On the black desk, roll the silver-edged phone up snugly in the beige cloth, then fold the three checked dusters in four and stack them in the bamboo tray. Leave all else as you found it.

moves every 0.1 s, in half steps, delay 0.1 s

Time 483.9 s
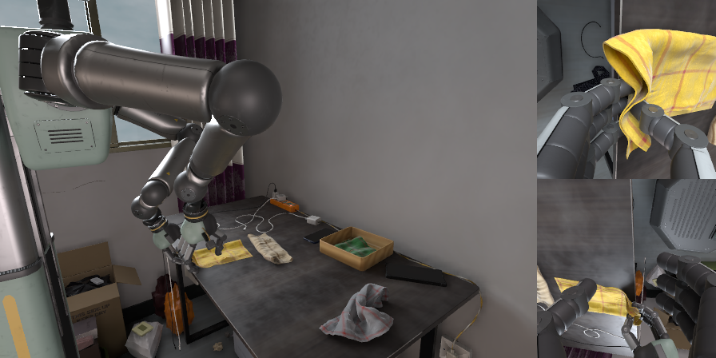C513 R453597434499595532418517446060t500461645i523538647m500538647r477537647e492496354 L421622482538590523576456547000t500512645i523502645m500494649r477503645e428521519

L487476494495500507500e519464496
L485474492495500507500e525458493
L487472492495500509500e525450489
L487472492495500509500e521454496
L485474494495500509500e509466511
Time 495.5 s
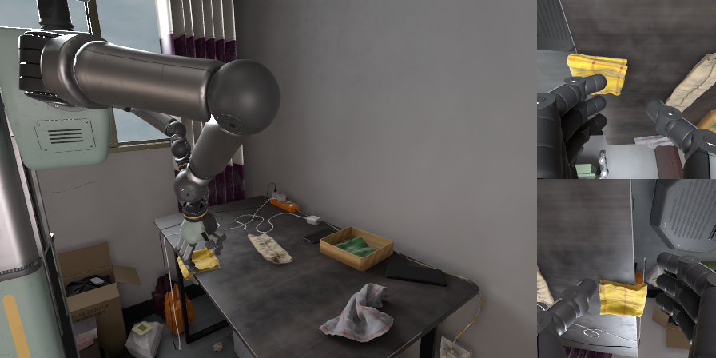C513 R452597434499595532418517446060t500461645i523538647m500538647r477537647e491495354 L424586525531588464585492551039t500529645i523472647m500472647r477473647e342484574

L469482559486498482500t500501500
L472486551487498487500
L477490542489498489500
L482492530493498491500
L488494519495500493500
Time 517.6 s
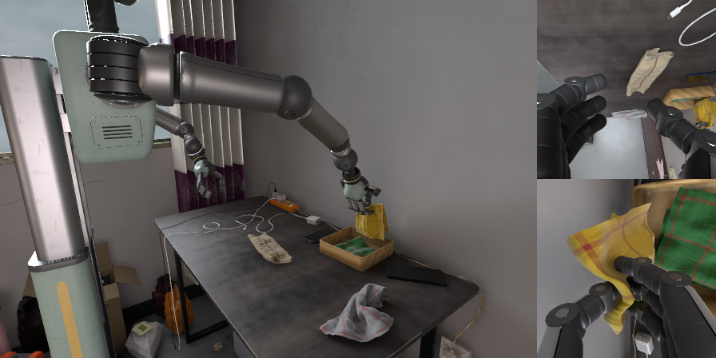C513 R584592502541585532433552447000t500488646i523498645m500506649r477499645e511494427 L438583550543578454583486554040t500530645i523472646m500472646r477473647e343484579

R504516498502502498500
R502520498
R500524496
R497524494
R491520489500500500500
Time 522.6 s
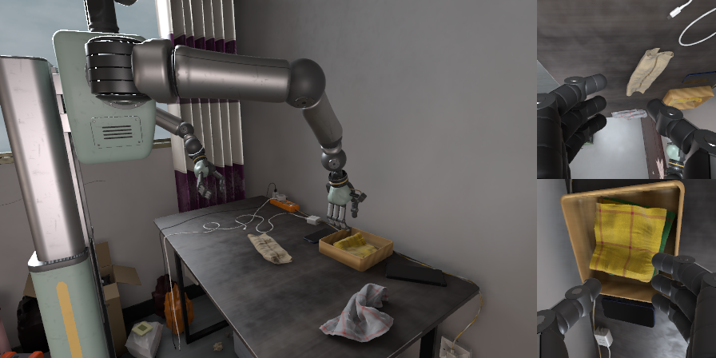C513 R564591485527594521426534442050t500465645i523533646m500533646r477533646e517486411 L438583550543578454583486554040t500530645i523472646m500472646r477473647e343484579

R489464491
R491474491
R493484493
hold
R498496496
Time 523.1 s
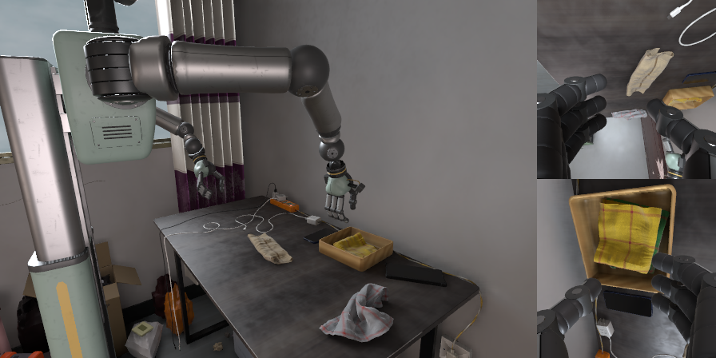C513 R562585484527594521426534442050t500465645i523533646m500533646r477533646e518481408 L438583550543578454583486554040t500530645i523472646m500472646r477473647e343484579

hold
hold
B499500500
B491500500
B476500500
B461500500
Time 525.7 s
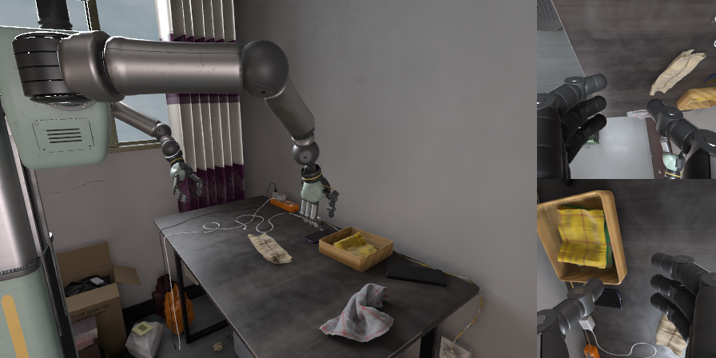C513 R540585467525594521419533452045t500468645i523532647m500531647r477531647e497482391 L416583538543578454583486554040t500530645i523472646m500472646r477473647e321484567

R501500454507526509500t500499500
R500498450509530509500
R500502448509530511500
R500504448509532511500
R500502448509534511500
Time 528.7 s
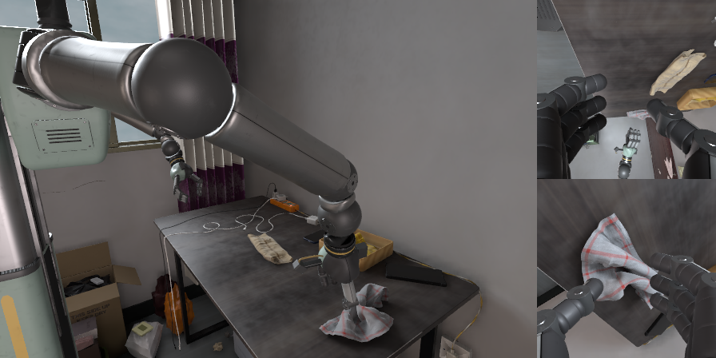C513 R536602394511591539487462592046t500467645i523531646m500531647r477531647e477494329 L417582538543578454583486554040t500530645i523472646m500472646r477473647e322484568

R497526475509530511500
R496530479509528513500
R498532486509524511500
R497536490507522511500
R497534492505518509500
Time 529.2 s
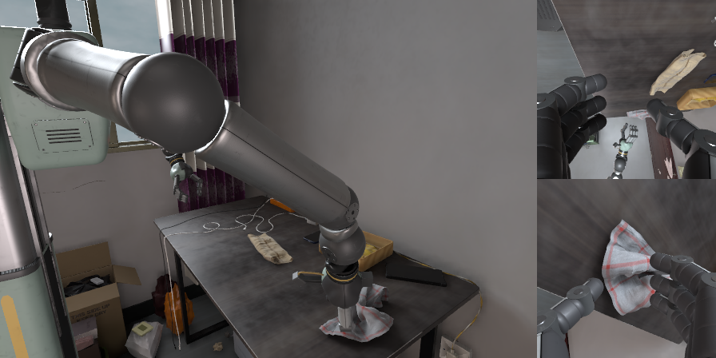C513 R536610389511590543512456589046t500467645i523531646m500531647r477531647e476499329 L417582538543578454583486554040t500530645i523472646m500472646r477473647e322484568

R499528494505514507500
R499520494504512504500
R498514496502508504500
R498506498
hold
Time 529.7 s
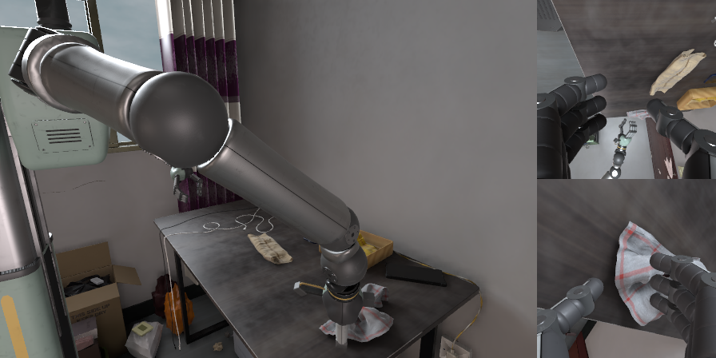C513 R536616388511589544523455586046t500467645i523531646m500531647r477531647e476502330 L417582538543578454583486554040t500530645i523472646m500472646r477473647e322484568

hold
hold
hold
R498498500
R498498502
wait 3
R498504504500502498500
R497512506
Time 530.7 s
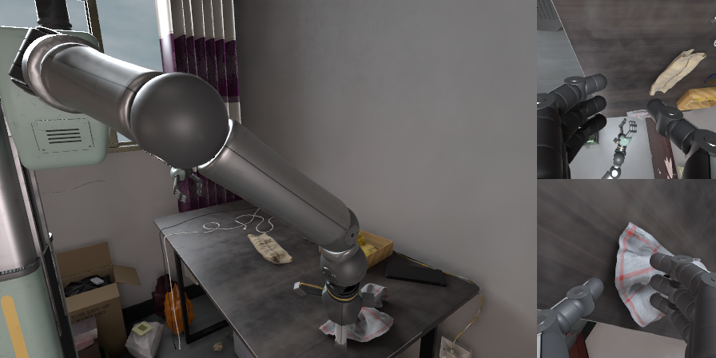C513 R536616389511589544522455586046t500467645i523531646m500531647r477531647e476502330 L417582538543578454583486554040t500530645i523472646m500472646r477473647e322484568

R497518506
R499520506
R501520510
R501516512
R502510516
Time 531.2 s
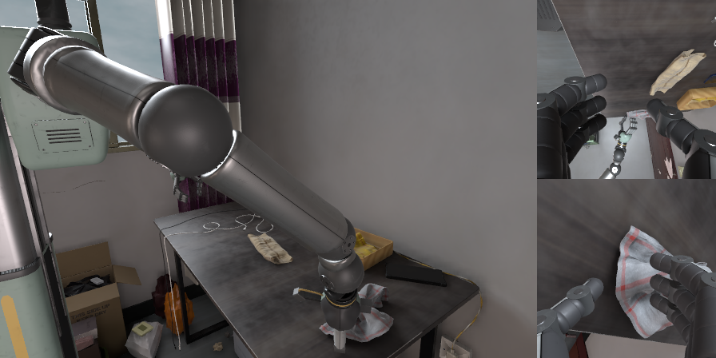C513 R536621391512589544523455586046t500467645i523531646m500531647r477531647e477506334 L417582538543578454583486554040t500530645i523472646m500472646r477473647e322484568

R504504519
R504500521
R503500525
R503500523
R504498519t500501500i500498500m500498500r500498500
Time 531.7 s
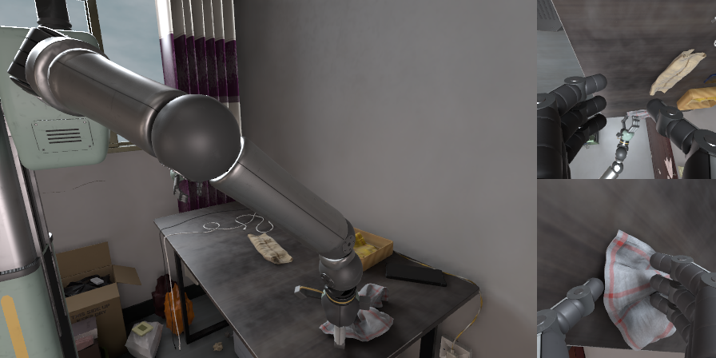C513 R537622397512589544523455586046t500468644i523531646m500531647r477531647e479507337 L416582538543578454583486554040t500530645i523472646m500472646r477473647e322484568

R503496512t500504500i500495500m500495500r500495500
hold
R498494498t500504500i500495500m500495500r500495500
R497492494t500504500i500495500m500495500r500495500
R497492494t500504500i500495500m500495500r500495500
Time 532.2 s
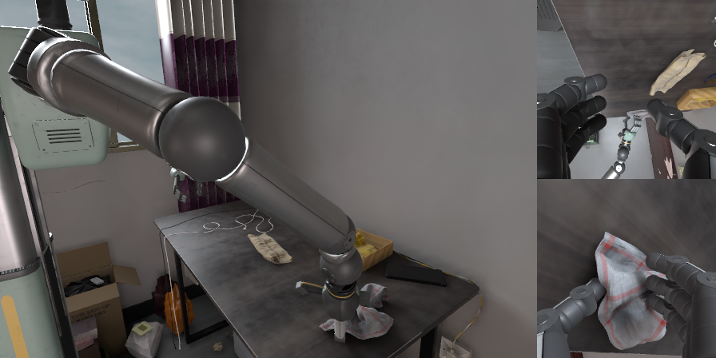C513 R538622399512589544523455586037t500471644i523526646m500526646r477526646e479507337 L417582538543578454583486554040t500530645i523472646m500472646r477473647e321484568

R497492494t500504500i500495500m500495500r500495500
R497494494t500504500i500495500m500495500r500495500
R497494494t500504500i500495500m500495500r500495500
R497496494t500504500i500495500m500495500r500495500
R497496494t500504500i500495500m500495500r500495500
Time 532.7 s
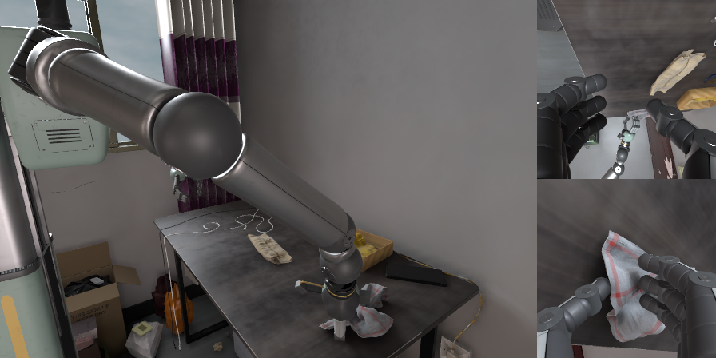C513 R537620397512589544523455586024t500477644i523519646m500519647r477519646e479506336 L417582538543578454583486554040t500530645i523472646m500472646r477473647e321484568

R497498494t500504500i500495500m500495500r500495500
R497498494t500504500i500495500m500495500r500495500
R497500494t500504500i500495500m500495500r500495500
R497502494i500495500m500495500r500495500
R497502494t500504501i500495500m500495500r500495500
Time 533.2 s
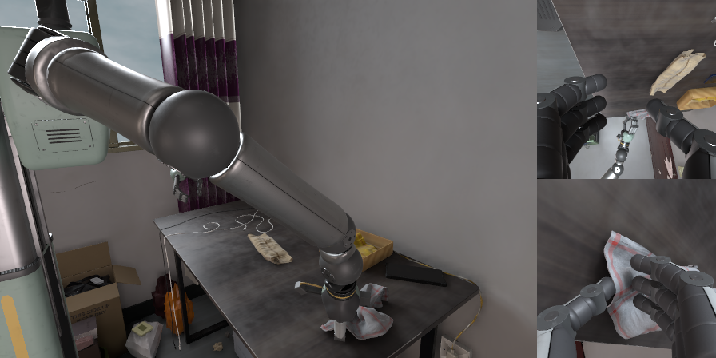C513 R537620396512589544523455586012t500482644i523512647m500512647r477512647e478506335 L417582538543578454583486554040t500530645i523472646m500472646r477473647e322484568

R497500494i500495500m500495500r500495500
R496500496t500504500i500495500m500495500r500495500
Rt500505500i500495500m500495500r500495500
Rt500505500i500495500m500495500r500495500
Rt500505500i500495500m500494500r500495500
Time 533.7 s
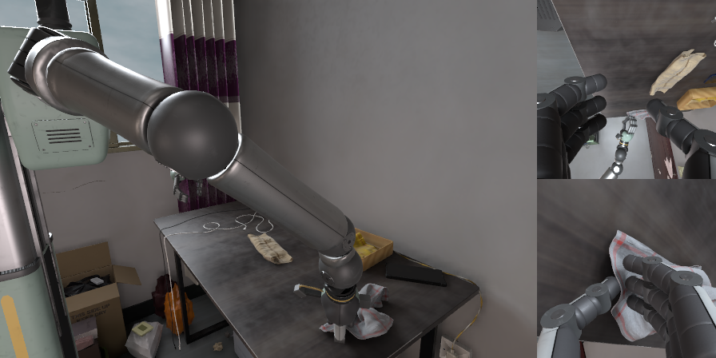C513 R537621394512589544523455586001t500487645i523505647m500505647r477505647e478506335 L417582538543578454583486554040t500530645i523472646m500472646r477473647e322484568

Rt500506500i500496500
Rt500507499
Rt500505498i500498499m500495498r500498499
Rt500509496i500497498m500492496r500496498
Rt500509496i500497499
hold
Rr500499500
Rm500491497
Rt500510496r500499500 Lt500501500i500499500m500499500r500498500
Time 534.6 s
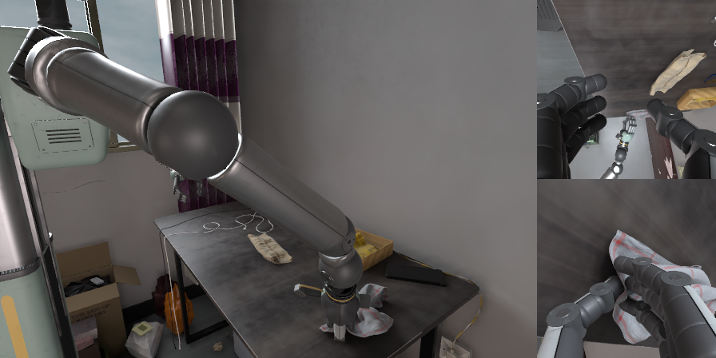C513 R537621395512589544523455586000t500489646i523498646m500506649r477497645e478506335 L417582538543578454583486554040t500530645i523472646m500472647r477472647e322484568

R500494500i500499499m500490496
R500488500t500510495
R502482502498498500500 L500498500i500499500
R502478502496496500500e509484505
R502474504496496500500 L500498502498500498500
R504468504494496501500 L502498502
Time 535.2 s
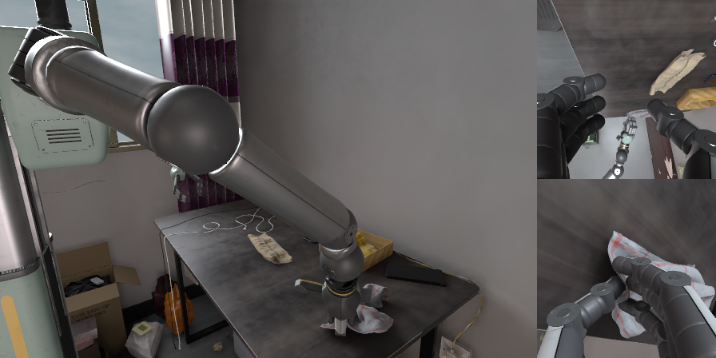C513 R537617395511590542521456587000t500490645i523496645m500507649r477497645e479503335 L417582538543578454583486554041t500530645i523471647m500471647r477471647e322484568

R503462506494496501500t500509496 L502498502498500500500
R505456509494496499500 L502498502498500500500t500502500i500498500m500498500r500499500
R503452508492492499500 L502498502496500498500r500498500
R505446511492488499500 L502498500496500498500t500502500
R505440513492480497500 L504498500494502497500
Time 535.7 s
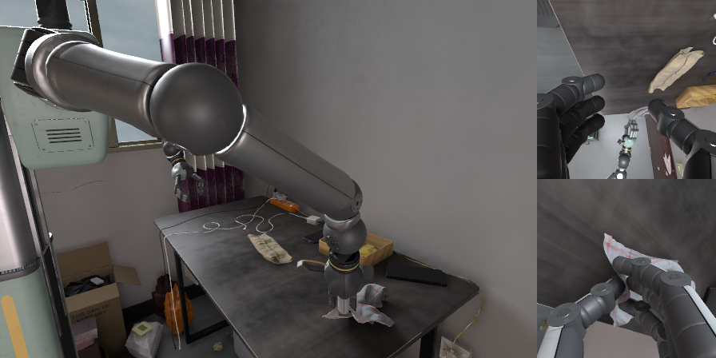C513 R539606397509592537516462591000t500490645i523496645m500507649r477497645e480497334 L418582539544576452583486555044t500531645i523470647m500470647r477470647e323484568

R507436513491472495500 L506496501493502495500
R506432515491468495500 L506496501491502495500
R504432515491466495500 L504496498491502495500
R504434515491466495500 L506498497491502495500
R502434516491466495500e521466525 L507498495491502495500
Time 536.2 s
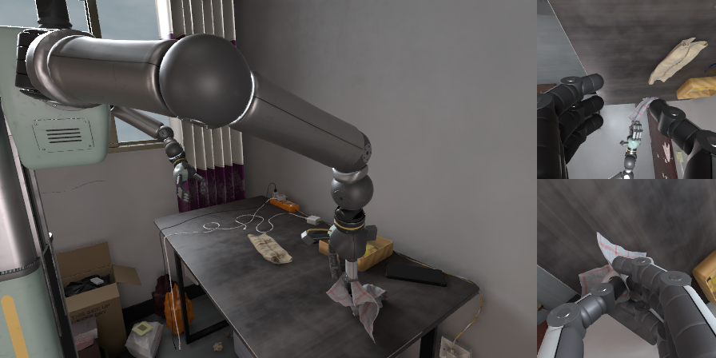C513 R540588401504595531488469594000t500490645i523496645m500507649r477497645e484489337 L420581539546570446583487554045t500532645i523469647m500470647r477469647e325485569

R500440514491468495500 L508496497493502495500
R498440516491466495500 L508496497491502495500t500502500i500498500m500498500r500498500
R492448515493466495500 L509496495491504495500
R490450515495466493500 L509496495490504497500t500502500i500498500m500498500
R486454515497466494500 L509496495490502497500
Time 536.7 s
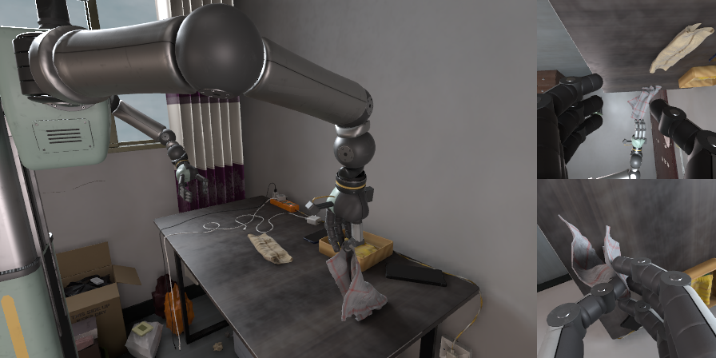C513 R540573406500597525458478588000t500490645i523496645m500507649r477497645e487482341 L423581538547563438584488553047t500533645i523468647m500468647r477468647e329486570

R484454516499464494500 L509496495493500495500m500499500
R482458518499466494500 L511496493493502495500
R480458520497466494500 L511496493490502497500
R478460520497466494500 L511496495490502497500
R476462519499466494500 L511496493492502497500
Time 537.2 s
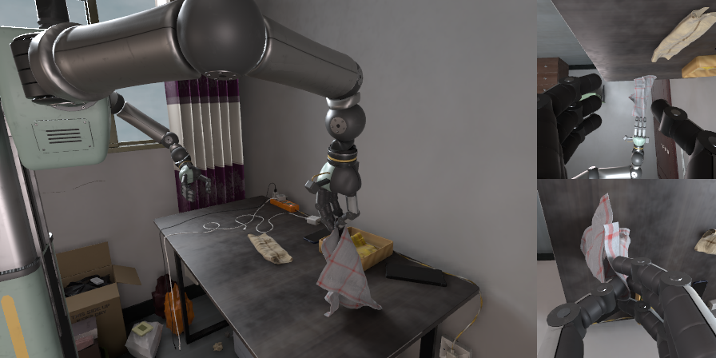C513 R535561411499598522430484570000t500490645i523496645m500507649r477497645e487476342 L426580537548556433585490552049t500534645i523467646m500467646r477467647e333487571

R473464521499466494500e503474508 L513494493492502497500
R473464523499466494500e505470513 L513494493490502497500
R471464523499466494500e504464517 L511496491491502495500
R471468523498466496500e504466517 L511498491493502495500
R469468525499464494500e504468519 L513496491492502497500
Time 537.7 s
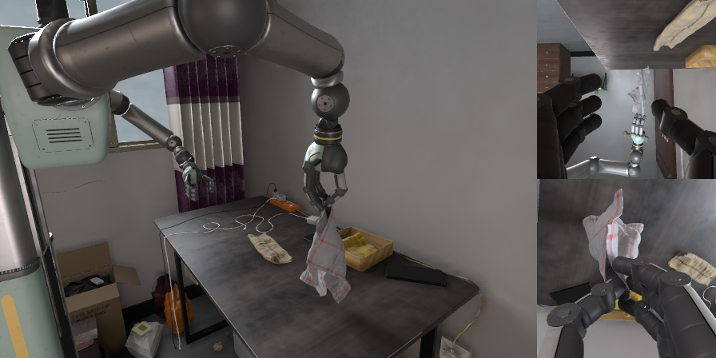C513 R528552417498598520411489544000t500490645i523497645m500507649r477497645e487468344 L429579535549548427585491551049t500534645i523467646m500467646r477467647e338488572

R469470525499466494500e502468516 L513494491490502497500
R469472527499466494500e504470521 L511496491490502497500
R469474525499466494500e502466520 L513496489492502497500t500502500i500498500m500498500r500498500
R469476525500466496500 L513496489492502497500t500504500i500497500m500497500r500497500
R469476527504466496500 L511496489490502497500i500497500m500497500r500497500
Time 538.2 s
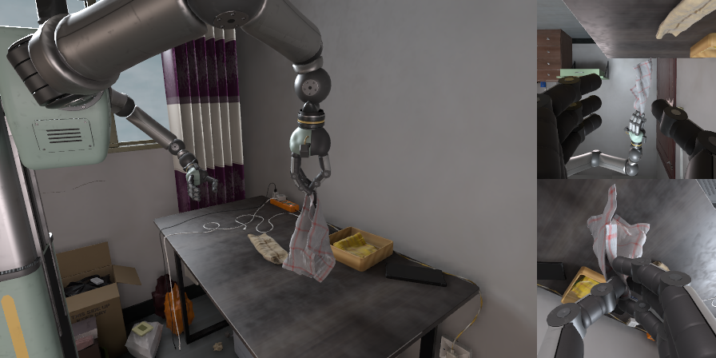C513 R520544424498598518401495512000t500490645i523497645m500507649r477497645e487460348 L434578533548541422586493550050t500535645i523467646m500467646r477467647e343491573

R467476528506466497500 L511496489490502497500
R467478528506466497500 L512496487492504497500
R464478530506464497500 L514494485490504497500
R462478532506464497500 L513496487490502497500
R462480532504466496500 L512498487492502499500
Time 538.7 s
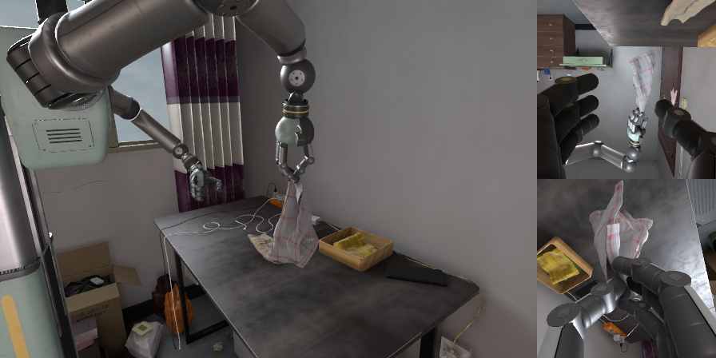C513 R511539433494597522402499479000t500490645i523497645m500507649r477497645e488457350 L437577530547532418588495548055t500537645i523465646m500464646r477465647e348494573

R460482532504466496500 L512496485492504499500
R460482534506466497500e504484521 L514496485490504497500
R460482536506466497500 L514496481490502497500
R460482536506468497500 L514498483492502497500
R458484535506466499500 L514496481490504497500
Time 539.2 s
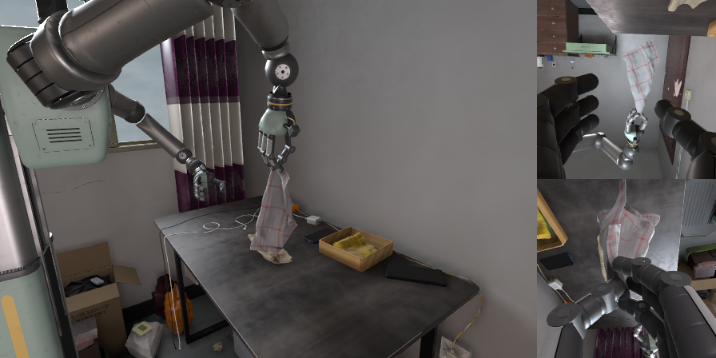C513 R501534443490597524414504449000t500490645i523496645m500507649r477497645e489454355 L441577526545524414589498546055t500537645i523465646m500464646r477465647e353498573

R458486535506466499500 L516496482490502497500
R460488536506466497500 L516498480490502499500
R460488536506466497500 L516496480492504497500
R460488534506468499500 L516496480492502497500t500502500i500498500m500498500r500498500
R462490532506470501500 L515496478i500497500
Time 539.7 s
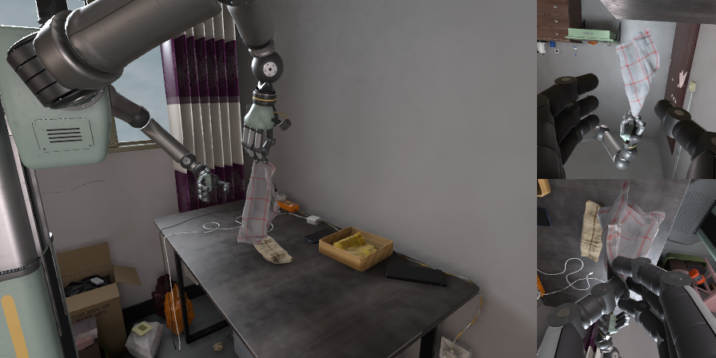C513 R490530453485596525435509424000t500490645i523497645m500507649r477497645e490451363 L446576521543516411590499543055t500538645i523465646m500464646r477465647e358503572

R467492528504474502500e502488534 L515498478m500498500r500498500
R469492527504476504500 L515496478
R471492525504478504500 L515496478r500499500
R475494521504480504500 L514496479e522500498
R478496518502484504500 L512498481e520500498
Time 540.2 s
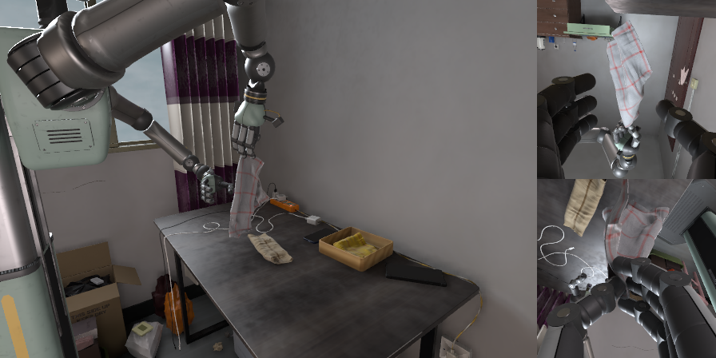C513 R481528462476594524454511412000t500490645i523497645m500507649r477497645e491449371 L451575516543514411590500543059t500539645i523462646m500463646r477463647e361505571

R482498514502486502500 L510498485e514504498
R485498510502488502500 L506498487e510506497
R487496509502492502500 L505498489e508506497
R489496505502494502500 L503498490
L501498494
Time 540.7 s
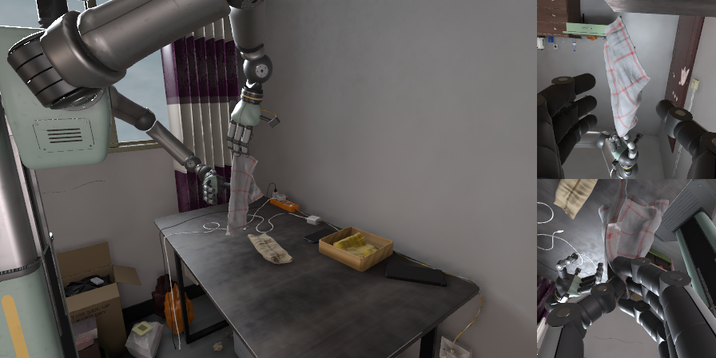C513 R477528465471593522464511407000t500490645i523496645m500507649r477497645e491449375 L453575513543514411590500543059t500539645i523462646m500463646r477462647e363505571

R498500498
hold
hold
hold
hold
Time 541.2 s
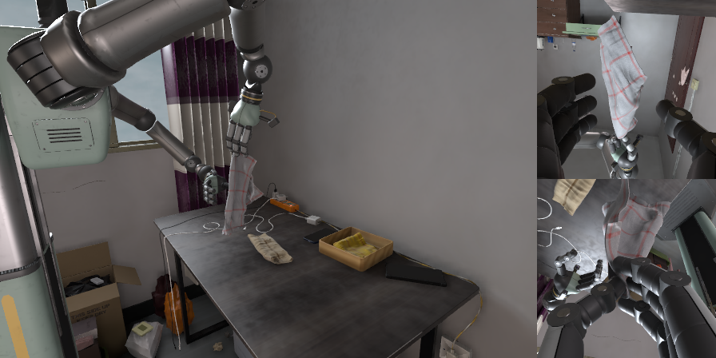C513 R477528466471593522465511407000t500490645i523497645m500507649r477497645e491449375 L453575512543514411590500543059t500539645i523462646m500463646r477462647e363505571

hold
R498498496
hold
hold
hold
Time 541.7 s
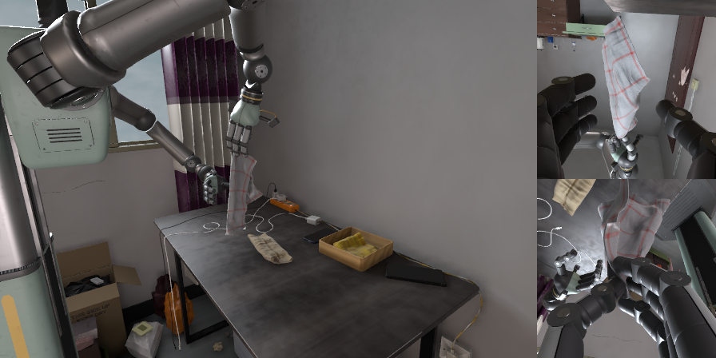C513 R477528465471593522465511407000t500490645i523497645m500507649r477497645e491449375 L453575512543514411590500543059t500539645i523462646m500463646r477462647e363505571

hold
hold
hold
hold
hold
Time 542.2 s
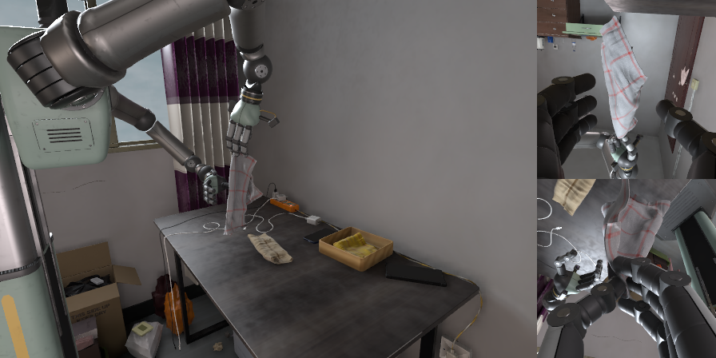C513 R477528465471593522465511407000t500490645i523497645m500507649r477497645e491449375 L453575512543514411590500543059t500539645i523462646m500463646r477462647e363505571

hold
hold
hold
R498500496500496498500 L498498498500502500500
R498498496498494496500 L500496498
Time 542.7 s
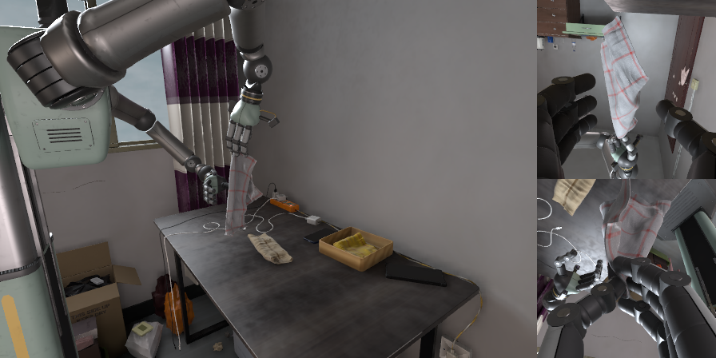C513 R477528465471593522466511407000t500490645i523497645m500507649r477497645e491449375 L453575512542514411590500543059t500539645i523462646m500463646r477462647e363505571

R498498498499490494500 L500496498
R498498498501486494500 L498496498
R498498498501482494500 L498494498
R498498498499480492500 L500492498
R498498498499476490500 L500492498500502500500
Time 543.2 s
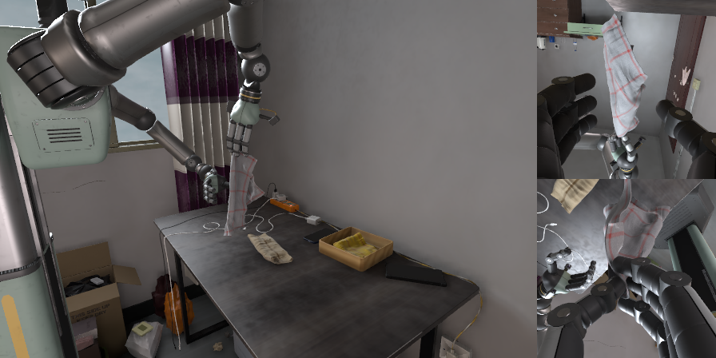C513 R477528465474595517480512403000t500490645i523497645m500507649r477497645e490446379 L454574512542514410591500543059t500539645i523462646m500463646r477462647e363505571

R498496498499474488500 L500492500
R498496498499472488500 L500490498
R498498496499472488500 L500490498
R498498496499472488500 L500490498500502500500
R498498496499472488500 L500490498
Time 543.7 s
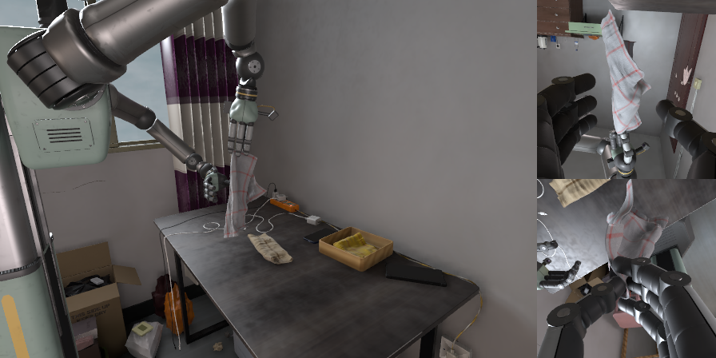C513 R477528465481598510507512401000t500490645i523497645m500507649r477497645e488441384 L454572513541514410591500541059t500539645i523462646m500463646r477462647e363504571

R498498498499472488500 L500492498
R498498498499472488500 L498492498500502500500
R498498496499472488500 L498492496
R498498496499470488500e486480517 L500492496
R498498496499472488500 L500492498
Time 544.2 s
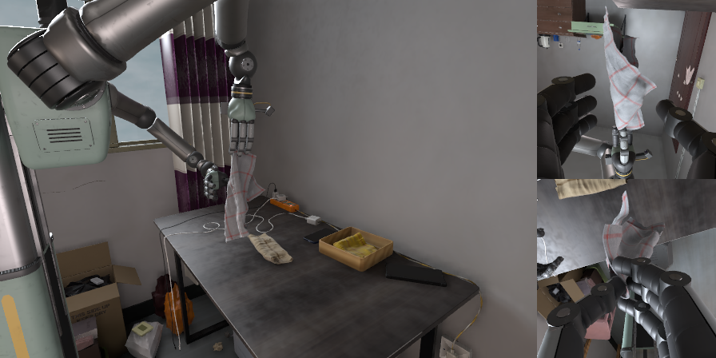C513 R477528465490599506535509407000t500490645i523497645m500507649r477497645e485436388 L454571512540514409592500540059t500539645i523462646m500463646r477462647e363503572

R496498498499472488500 L500490498500502500500
R498498498501472488500 L500490498
R498498496503472490500 L502492498
R499500494507472491500 L500492498500502500500
R499500494509472491500 L500492498
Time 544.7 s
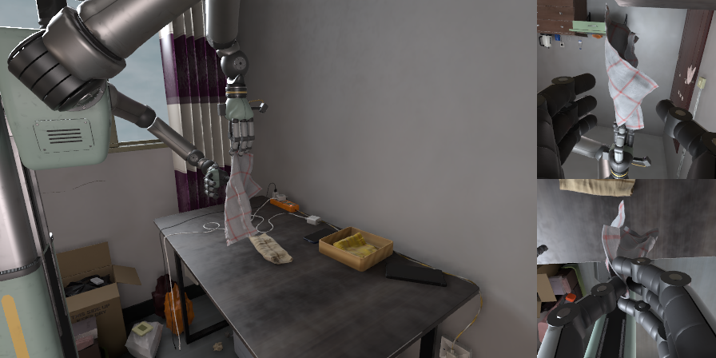C513 R477528465499600507559506420000t500490645i523497645m500507649r477497645e483433389 L454569513538513409592500539059t500539645i523462646m500463646r477462647e363502572

R498498496511474491500 L500492496
R498498496511474493500 L500492496
R496498496511472493500 L502492498502502500500
R498498496511472491500 L502492498
R498498496511472491500e501500474 L500490496500502500500
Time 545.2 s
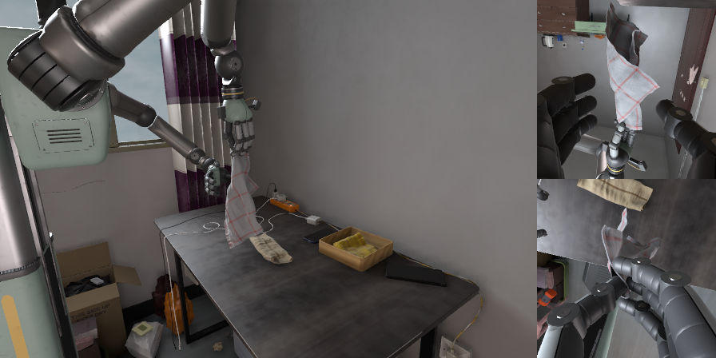C513 R477528465504598517579507439000t500490645i523497645m500507649r477497645e484433382 L455567513537514408593500538059t500539645i523462646m500463646r477462647e364501572

R498500496511472493500 L500492496
R499500494511474493500 L500492496500502500500
R499500494513472491500 L500492498
R498498496511472491500 L502492496500502500500
R498498496511472493500 L502490496
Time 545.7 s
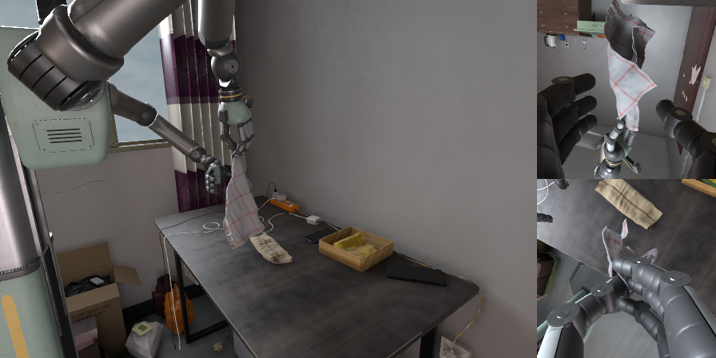C513 R477528464505596529593506463000t500490645i523496645m500507649r477497645e484435374 L456565512536514408593500536059t500539645i523462646m500463646r477462647e364500572

R500500496511474493500 L500492498500502500500
R498500496511474493500 L500492498
R498500496509476493500 L500492496
R498498496509478493500e498506480 L500494496500502498500
R498498496509482495500 L500494498
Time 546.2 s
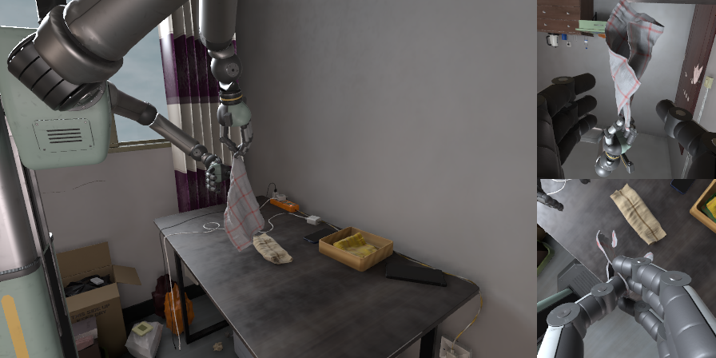C513 R477528464504592538599502486000t500490645i523497645m500507649r477497645e485438366 L456563512534514407594500535059t500539645i523462646m500463646r477462647e365499572

R498498498506486497500
R498500498504488496500 L500496498
R498500498502492496500
hold
R498498498
